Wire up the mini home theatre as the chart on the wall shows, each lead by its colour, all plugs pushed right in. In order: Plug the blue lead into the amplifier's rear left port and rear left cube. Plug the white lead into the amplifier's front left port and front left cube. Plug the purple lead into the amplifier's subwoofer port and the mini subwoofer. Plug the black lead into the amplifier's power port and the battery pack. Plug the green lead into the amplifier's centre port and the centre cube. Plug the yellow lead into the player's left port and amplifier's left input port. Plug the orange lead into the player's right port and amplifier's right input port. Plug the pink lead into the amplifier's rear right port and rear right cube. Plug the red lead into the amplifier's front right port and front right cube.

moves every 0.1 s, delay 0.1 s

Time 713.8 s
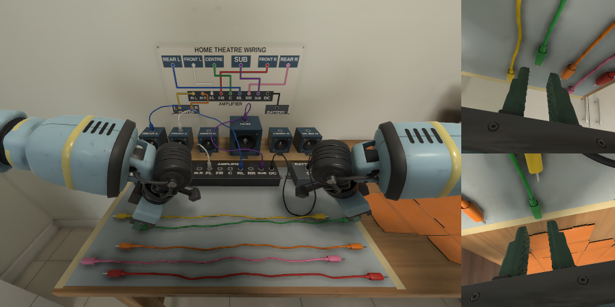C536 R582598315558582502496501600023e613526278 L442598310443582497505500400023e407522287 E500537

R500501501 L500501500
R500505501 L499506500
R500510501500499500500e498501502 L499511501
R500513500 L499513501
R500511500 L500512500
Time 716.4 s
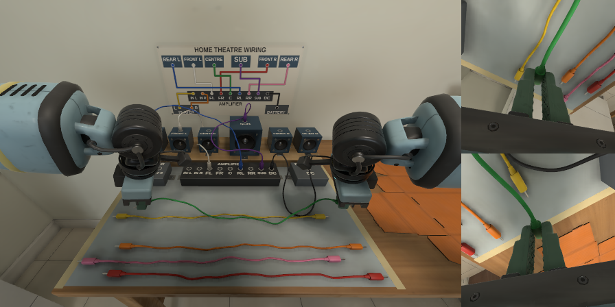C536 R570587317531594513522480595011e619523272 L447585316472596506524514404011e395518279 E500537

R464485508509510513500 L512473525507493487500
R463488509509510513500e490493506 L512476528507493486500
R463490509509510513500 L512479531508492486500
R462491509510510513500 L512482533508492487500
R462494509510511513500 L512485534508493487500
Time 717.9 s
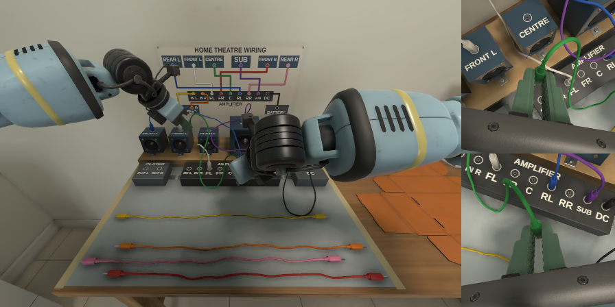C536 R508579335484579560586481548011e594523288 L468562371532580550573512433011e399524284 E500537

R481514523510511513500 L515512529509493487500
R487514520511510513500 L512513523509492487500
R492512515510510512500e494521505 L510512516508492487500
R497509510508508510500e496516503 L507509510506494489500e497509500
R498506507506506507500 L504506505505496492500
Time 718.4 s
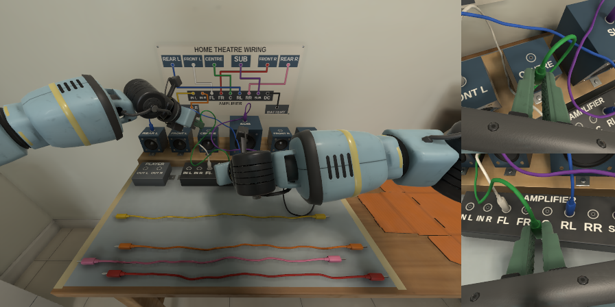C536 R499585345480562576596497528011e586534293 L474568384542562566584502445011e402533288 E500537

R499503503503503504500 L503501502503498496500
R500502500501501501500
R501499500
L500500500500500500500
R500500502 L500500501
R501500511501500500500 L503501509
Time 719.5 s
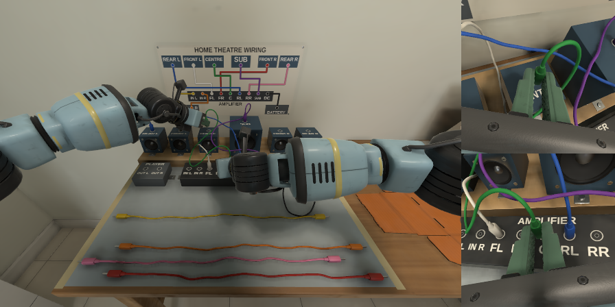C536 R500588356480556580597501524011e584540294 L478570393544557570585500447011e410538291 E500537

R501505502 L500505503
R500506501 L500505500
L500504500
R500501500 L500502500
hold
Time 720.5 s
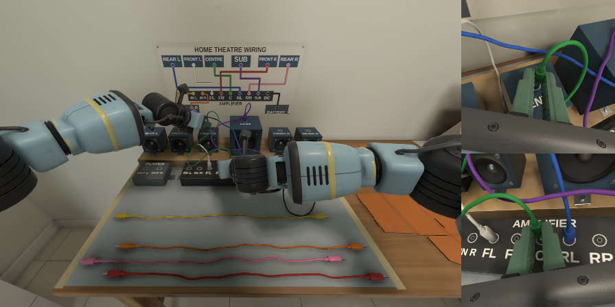C536 R500591358479556580597501524011e584542294 L479573395544556570585500447011e412540292 E500537

R500511500 L500510500
R500516500 L500516500
R500519500499500499500 L500520500
R500521500e496507501 L501521500
R500519500 L501521501
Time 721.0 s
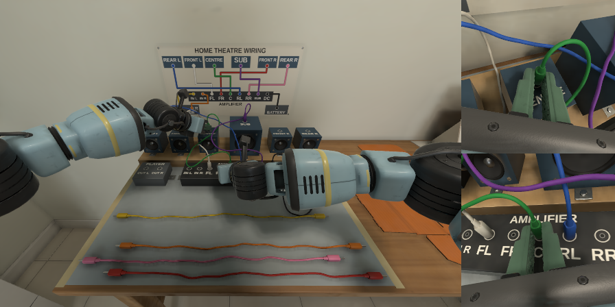C536 R499595359479553582597501524011e584546295 L479576396544554572585500447011e412542293 E500537

R500516500 L500515500
R500510500 L500509501
R500504500 L500503500
R500501500 L500501500
R500500500 L500499500
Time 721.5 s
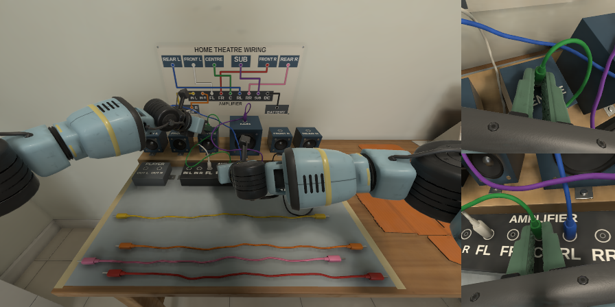C536 R499594358479555581597501524011e583545295 L479576395544555571585500447011e412542292 E500537

hold
L500499500
hold
hold
R500500499500500500510 L500500500500500500510
R500500499500500500508 L500500500500500500508
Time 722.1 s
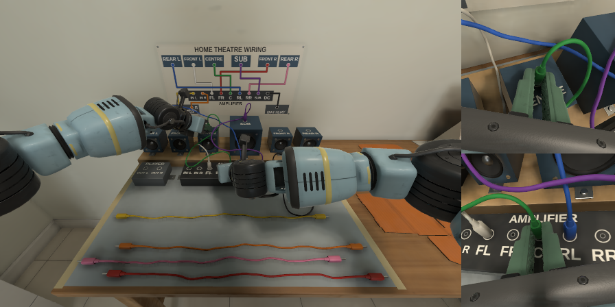C536 R500594358480555581597501524012e583544295 L479576395544556570585500447011e412542292 E500537

hold
hold
R501499499 L499500498
R501497497 L497498496
R502495494 L495494492e490492496
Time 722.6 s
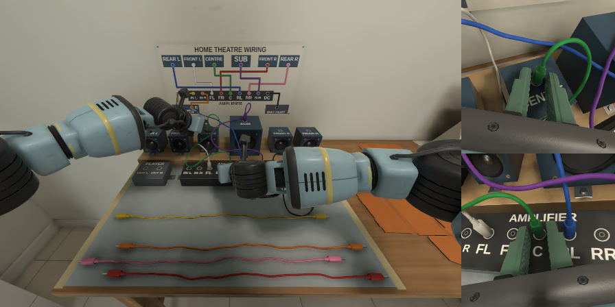C536 R500594358480556581597501524019e584544294 L478576395544556570585500447019e412541292 E500537

R503494490499499499500 L492491488500500501500e486487494
R505492487496496495500 L488489482497503506500
R506490483492492490504 L486488478494506511504
R509488480490490488500e509471495 L483487474493508513500
R513488477490491488500 L480487470492508513500
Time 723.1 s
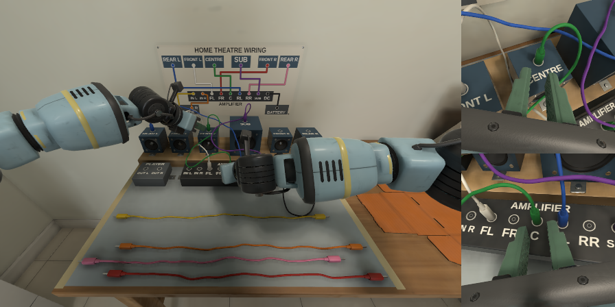C536 R502590351479564574594493532023e587538293 L472571386541564565582506442023e405535289 E500537

R515488475490491488500 L479488468492508514500
R518487474490490488500 L479489468492508514500
R520490475490490488500e514476489 L478493468492507513500
R522491476490491488500 L477495469492507513500
R525493478490491488500 L477499468492508514500
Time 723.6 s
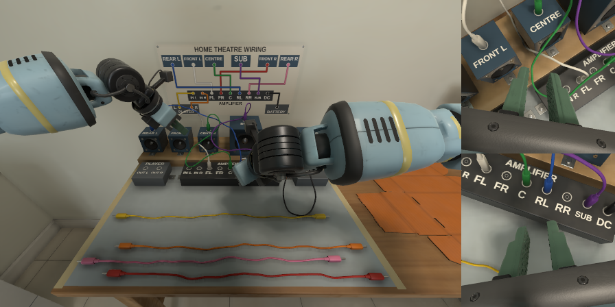C536 R512583337484580558583479551023e594524288 L461565368530582549570516430023e396526283 E500537

R527496480489490487500 L477504468492508514500
R529498482489490487500 L477506469492508514500e490491490
R530499484490491488500 L477509469492507514500e491490490
R531501486490491488500 L478511470492507514500
R532502487490491487500 L478513471492508514500
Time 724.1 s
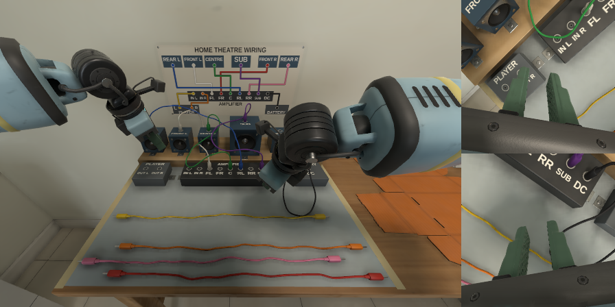C536 R528582327496592540567473570023e603518283 L448568351513593533554521419023e389521277 E500537

R532503489490491487500 L478514471492508514500
R532504491490490488500 L478515471492507513500
R532505492490490488500e509497493 L479517472492507513500
R532507491491491487500 L479518473492507514500
R531508492491491487500 L480519474493507514500
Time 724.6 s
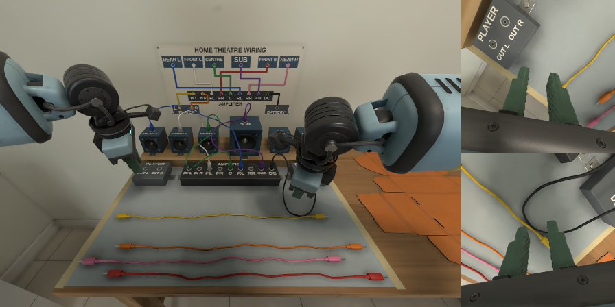C536 R546584321513597523545474585023e609517278 L436577335492598518536520409023e385521272 E500537

R530511493490491487500 L481520475493507513500
R527515493490491487500 L482523476492507513500e499500499
R523517494490490488500 L483525478492507514500
R517517496490490488500 L487525482492507514500
R512517498491491487500 L490524486492507513500
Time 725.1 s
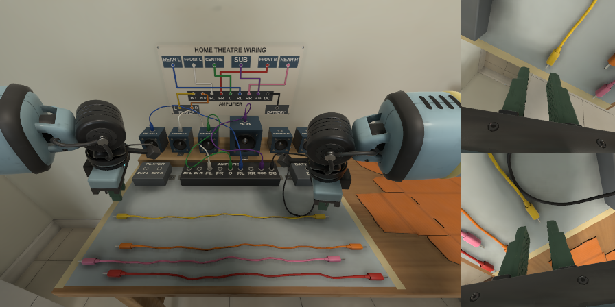C536 R561591318533594509523483596023e610519278 L426589322469595507519514403023e383522271 E500537

R507515499491491487500 L493521492493507513500
R503513499490491488500 L497517496493507513500
R501509500490490488500 L500512498492507513500
R500505501491491489500e475499512 L500507500493507512500
R499502500495495493500e484498507 L500503500496505508500
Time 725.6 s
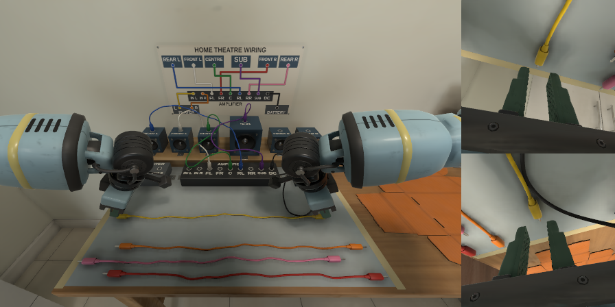C536 R564598317554584500503498600023e600522285 L424598319447585500503502400023e391524279 E500537

hold
R500500500
hold
L500501500
R500505501500499500500 L500505501
R501511501 L499510501
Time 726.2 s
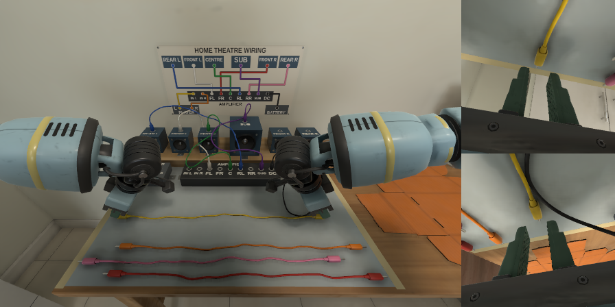C536 R564598318557582500500500600023e596522287 L424599319443582500500500400023e394525281 E500537

R501513500 L499512500
R500511500 L500511500
R500509500 L501509500
R500507500 L500507500
R500505500 L500505500
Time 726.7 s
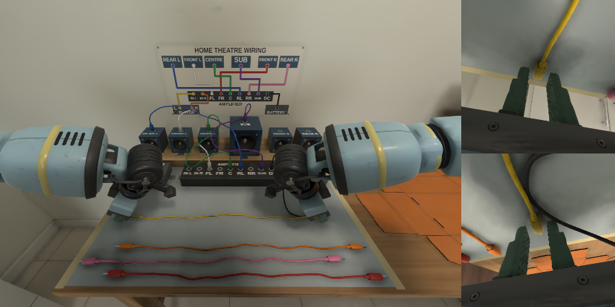C536 R564604318557582500499501600023e596525288 L424604319443582500500500400023e395528282 E500537

hold
hold
R500500500500500500477 L500500500500500500477
hold
hold
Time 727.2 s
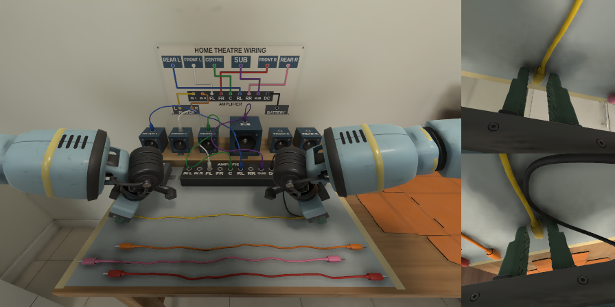C536 R564605318557582500499500600019e596526288 L424606319443582500500500400021e395528283 E500537

hold
hold
R499497500 L500499500
R498492500501500501500 L500497500500499499500
R495485500504504506500 L500495500503496494500
R491479500507507511500 L501493499506494489500
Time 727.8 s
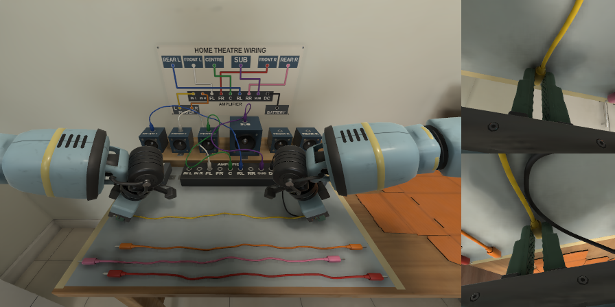C536 R563604318557582501499500600011e596525288 L424605319443582499501500400011e395528282 E500537

R485473501508508513500 L502490499508493486500
R478471503508509513500 L501487500508492486500
R472472504508509513500e501486494 L501484501507492486500e480494481
R468474505509509513500 L502482501507492487500
R464479505509509513500 L503480502508492487500
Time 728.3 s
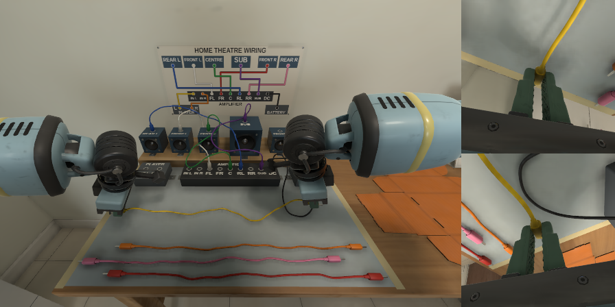C536 R554590319537593506516487598011e601518283 L424599319465593505516511402011e383526273 E500537

R461483506508509514500 L503478503508493486500
R459488507508509514500 L502477504507493486500
R459490507509508513500 L501477505507492486500
R459491507509508513500e485496505 L498478509507492486500
R458492508509509514500e484496505 L494480512508493487500
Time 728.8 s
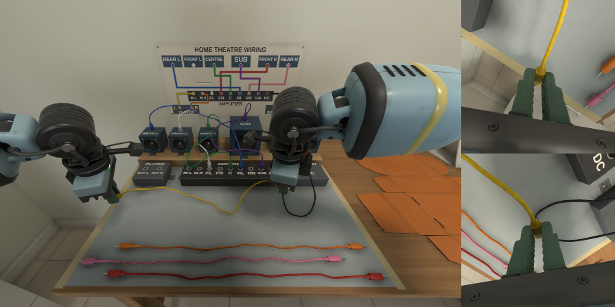C536 R532581322514597518537478590011e596516285 L426587321488598516534519408011e374525262 E500537

R458494508509509514500e484497505 L491483514508493487500
R458495508508508513500 L488486516507492486500
R458495508508508513500 L486489518507492486500
R458496508509509513500 L486494519508492486500
R458497509509509514500 L490499522508492487500
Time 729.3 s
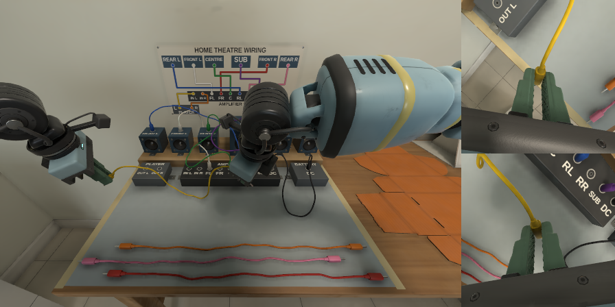C536 R509578326494594532557477579011e586515288 L421578329510595529552520417011e366529253 E500537

R458499510509508514500 L495503523508493487500
R459501513509508513500 L500507523508493486500
R459502514509509513500e474506506 L503511522508492486500
R460504516509509513500e473509506 L505512518508492486500
R463507518509508513500e473513506 L506511515508492486500
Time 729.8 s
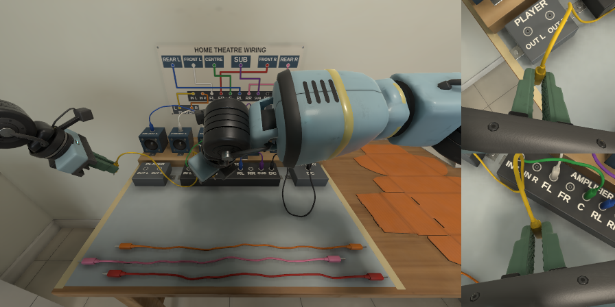C536 R485577332478584550575482564011e573518292 L418580341528584546568516429011e364535249 E500537

R466511520509508513500e475517506 L506511512508492486500e498507495
R471514522509509513500e477522506 L506510510508493487500
R479515521509509513500e484523505 L505506509508493487500
R486515518509509513500 L504506506507492487500
R492511513508507510500 L503504504506494489500
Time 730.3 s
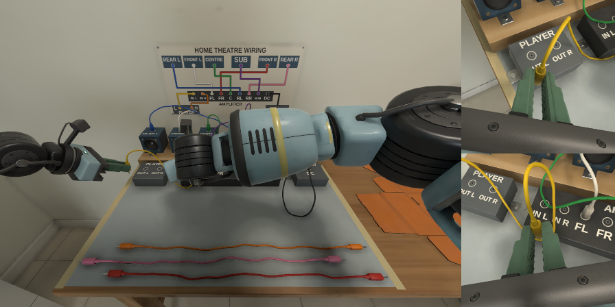C536 R468583343469568567587493548011e560527295 L421586348540567562581506441011e362540247 E500537

R496506508506505507500 L502502502504496492500
R499504503503503504500 L502501501502498496500
L501501500501499499500
L500500500
hold
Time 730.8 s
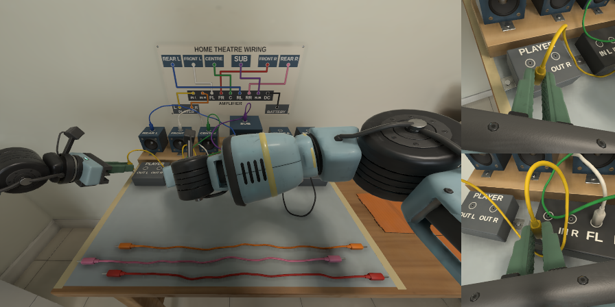C536 R465586346467557575592500540011e558534296 L423587349543558569585500447011e361542245 E500537

R500500501 L500500502
R499501503 L503500509501500499500
R498503505 L506501518
R496505509 L508502522501500499500
R494507512 L507503521502500498500
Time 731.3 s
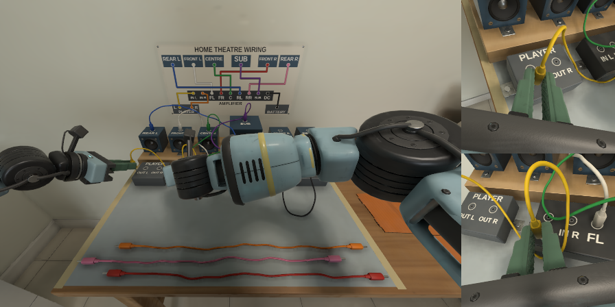C536 R465587348467558575591500540011e557535296 L424587353544557570585499447011e363542248 E500537

R494507514501499501500 L504504514
R496506516 L502505507
R501503517e496503500 L501506502
R507502516e502499500 L500506500
R511500515 L500504500
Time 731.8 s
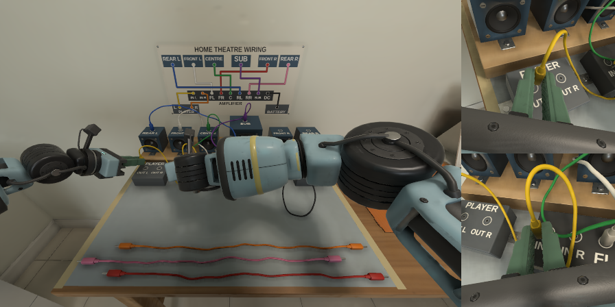C536 R462590356466557575591501541011e554539296 L426590359545555571585499447011e365543254 E500537

R513501514
R514500514
R512500512501501501500
R503500503
R495500494
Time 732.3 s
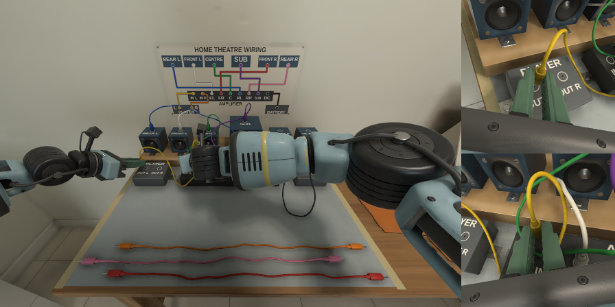C536 R469591363466556575591501541011e558539296 L426591359545555571585499447011e366544254 E500537

R490499489
R488499488
R490500491
R494500494
R498500497
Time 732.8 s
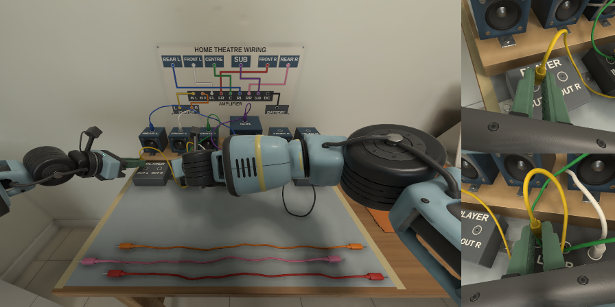C536 R465590359466556576591501540011e555540296 L426591359545555571585499447011e366544254 E500537

hold
hold
R501501501
R501502502
R497501496
R492500489e494497499
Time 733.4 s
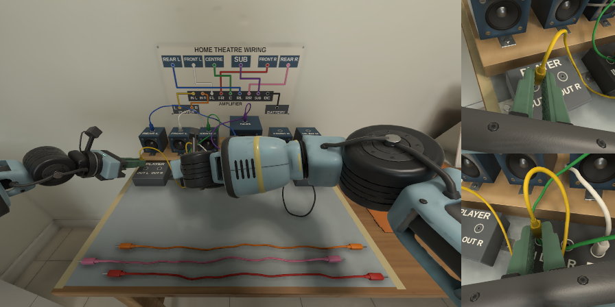C536 R464591359466556576591501540011e555540296 L426591359545555571585499447011e366544254 E500537

R489500485e491497499
R490500486e493499499
R496500494e498498499
R502498503
R507499509
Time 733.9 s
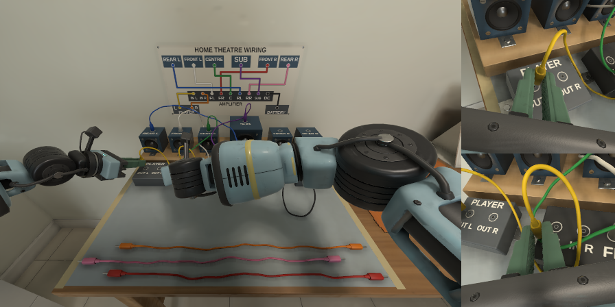C536 R460591353466556576591501540011e552539296 L426591360545554571585499447011e366544254 E500537

R509500512
R507499511
R505499508
hold
hold
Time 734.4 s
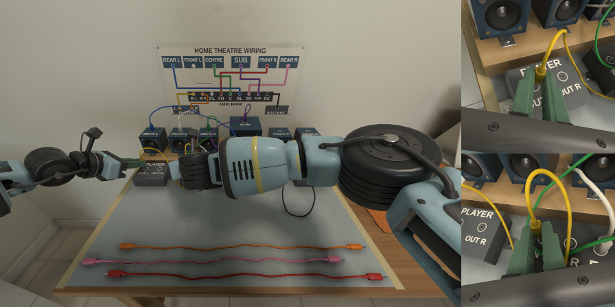C536 R464591358466556576591501540011e554539296 L426591360545555571585499447011e366544254 E500537

R500500500
hold
R500501500
R500503500 L500502500
R500504500 L500504500
R500505500 L500506500
R500507500 L500506500
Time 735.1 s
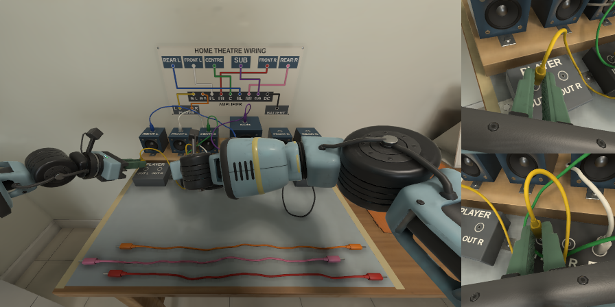C536 R464592358466556576591501540011e555540296 L426592360545555571585499447011e366544255 E500537

R500511500 L500510500
R500516500 L500516500
R500519500 L500520501
R500521500 L500521500
R500518501 L500519500
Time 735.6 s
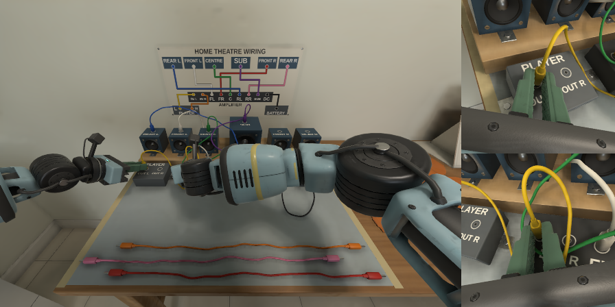C536 R464595359465553577591501540011e554544297 L426595360545553572585499447011e366546256 E500537

R500516500 L500516500
R500510500 L500510500
R500504500e499493500 L500503500
R500501500 L500501500e501495502
R500500500 L500500500
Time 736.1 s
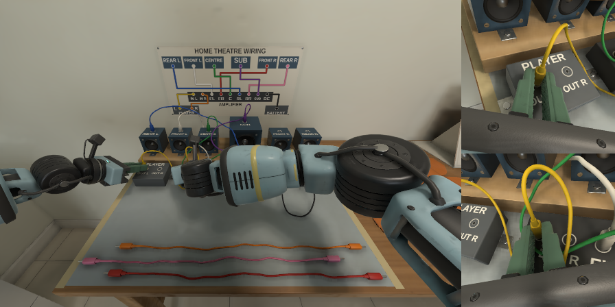C536 R464595358465554577591501541011e554543296 L426595360545553572585499447011e366546255 E500537

L500499500
hold
hold
R500499500500500500510 L499500500500500500510
R500499500500500500508 L499501500500500500508
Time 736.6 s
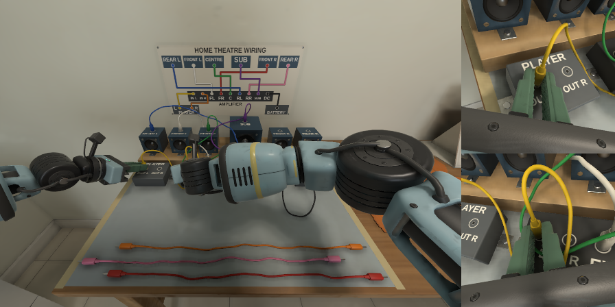C536 R464595358466555576591501540011e554542296 L426595360545554571585499447012e366545255 E500537

L500501499
R501499499
R502497496 L499499499
R505494491 L498498497
R511490483 L497496494
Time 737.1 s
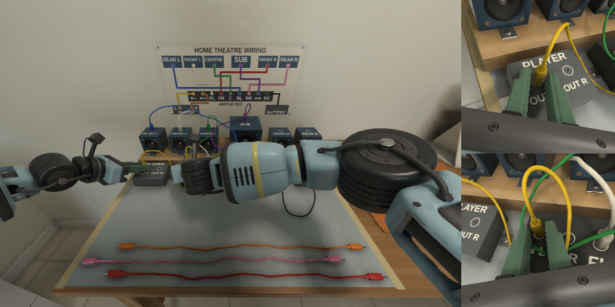C536 R464594357466555576591501540019e555541296 L426595359545555571585499447019e366545255 E500537

R517486476499499499500 L496494492499501501500
R524484471496496494500 L494492488496503507500
R530485468492493489504e529466495 L493490484493506512504e498496496
R533487468491491486500e529463492 L491488480492508514500e496489493
R535490469490490486500e529468490 L490489476492509514500e496486491
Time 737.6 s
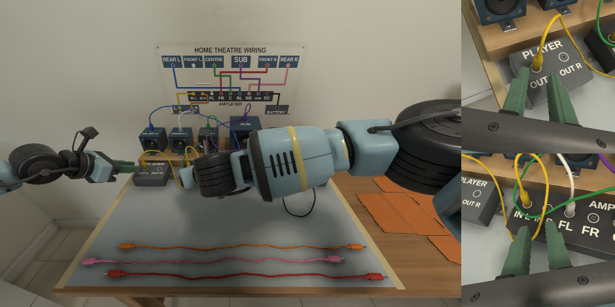C536 R477586342467564569588494547023e567530296 L422591353542565564581505442023e364543251 E500537

R538492471490491486500e531471488 L492488473492508515500
R540494473490491486500 L493489471492508515500
R541496475490491485500 L494489470492508515500
R541497476490491485500 L496492469491508515500
R543498477490491485500e527486486 L500494469491508515500
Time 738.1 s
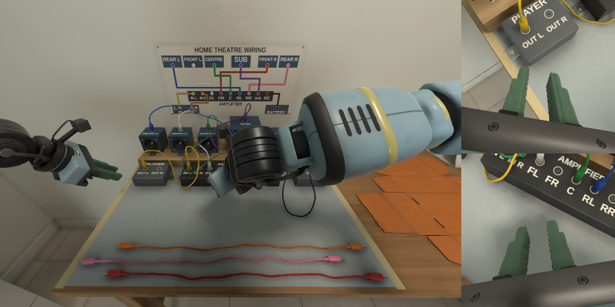C536 R499582327477583552575481564023e584516289 L418584337530583547568516429023e362537246 E500537

R544500479490491486500e526487485 L504496469492508514500
R544501480490491486500 L508498469492507514500
R544502480490491485500 L510500470491507515500
R545502481490490485500 L513502471491508515500
R546503483490491486500e524504489 L515503472492508515500e512485516
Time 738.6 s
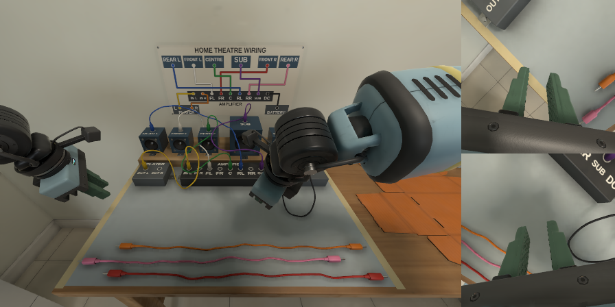C536 R523582316494594533557476579023e598511282 L422583320511595530551521417023e363533247 E500537

R546504483490491486500e524510490 L517504474492508515500
R545504483490491485500 L518506475491508515500
R545505484490491485500 L518509475491508514500
R545505484491491486500e519507489 L517511476492508514500
R545507484491491486500e519513491 L515515479492507514500
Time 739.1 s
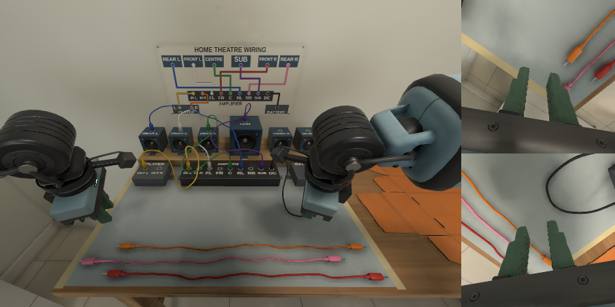C536 R548584307515597517535479591023e611514275 L431586306487598515532519407023e371525258 E500537

R545510484490491485500 L513517483492507514500
R544513485490491485500 L509519488491508514500
R541516486491491485500 L506518493491508514500
R534520488491491485500 L504515496492508515500
R526523491490491486500 L502511498492508514500
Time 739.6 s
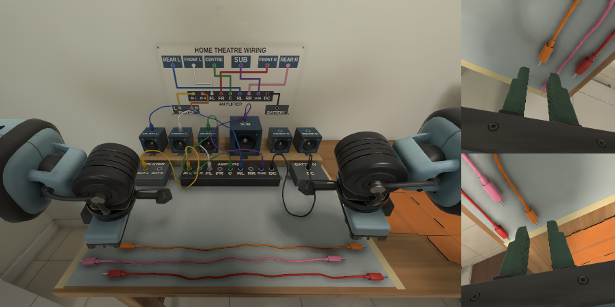C536 R571591299539592505514488598023e620520270 L436595299461592504514510401023e385523274 E500537

R515520495490491486500 L500508499492508514500e529497519
R505513498492492487500e479500519 L500505500493507513500e529498516
R501506500495495492500 L501502501496504508500
R500501500 L500501500
R500500499500500499500
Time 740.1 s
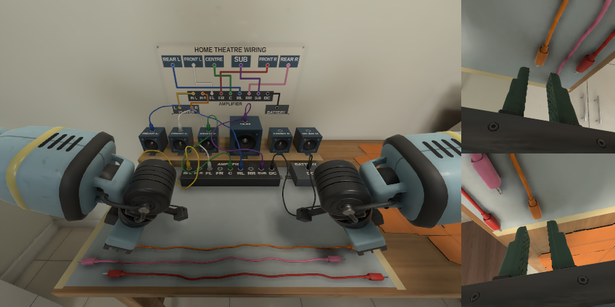C536 R577598297557582499500501600023e614522276 L437598298443582499502500400023e399522283 E500537

L500500500500500500500
hold
R500501501 L500501500
R500506501 L500505500500501500500
R500511501500499500500 L500510500
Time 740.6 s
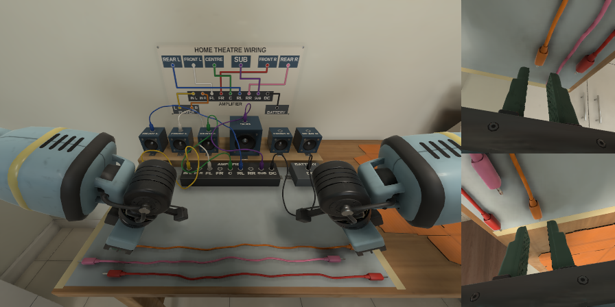C536 R577598297557582500500500600023e613522277 L437599298443582499502500400023e399522283 E500537

R500512501 L500512500
R500511501 L500512500
R500509500 L500510500
R500507499 L500507500
R500504500 L500504500
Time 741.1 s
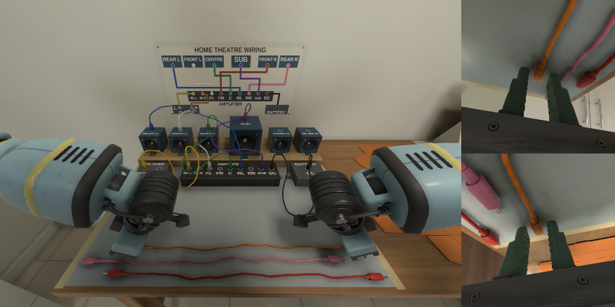C536 R577604298558582500499501600023e613526278 L437605298443582499501500400023e400526285 E500537

R499502500 L500502500
R499501500
hold
R500500500500500500477 L500500500500500500477
hold
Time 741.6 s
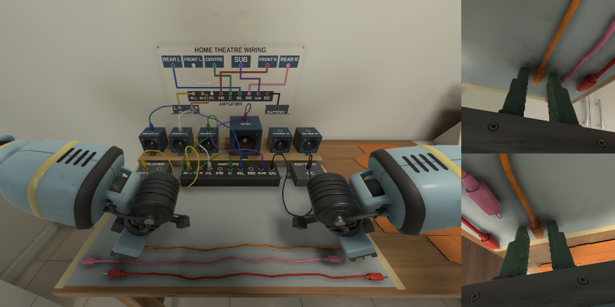C536 R577605298557582500499501600020e612526279 L437605298443582499501500400023e400527285 E500537

hold
hold
hold
R499496500 L500499500
R498490500501500501500 L500497500500500499500
R493482501504504506500 L500493500503497494500
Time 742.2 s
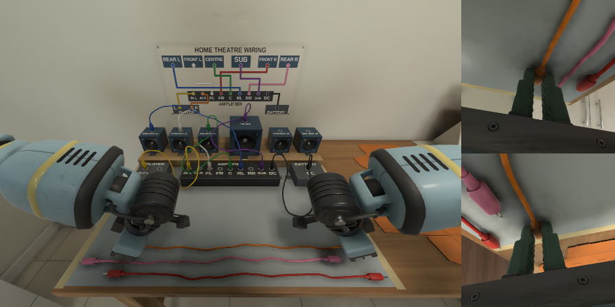C536 R577605298557582500499501600011e612526279 L437605298443582499501500400011e400526285 E500537

R487475503508508511500 L501490500507493489500
R479470505510510512500 L502486501509491487500
R472469507510510512500e500483494 L502483502508491487500
R467472509509510513500e494484498 L503480503508492487500
R463477511509510513500e491488502 L503478505508492487500
